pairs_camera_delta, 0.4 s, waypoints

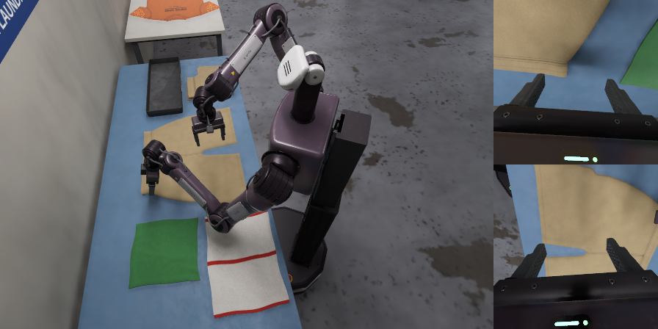R -145 -99 1119, 0 60 80, -95 25 -19, 91. L -403 79 1190, -29 62 73, 18 79 -59, 91. Base. Camera 1105, 0 -60 -80

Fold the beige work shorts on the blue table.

R: position x=+24 y=+25 z=+27 rotation rx=-0.2 ry=+12.9 rz=+16.9 grip=-5 | L: position x=-10 y=-2 z=+11 rotation rx=+0.5 ry=+1.6 rz=-1.3 grip=-5 | base forward=+0 left=+0 turn_left=+0.0
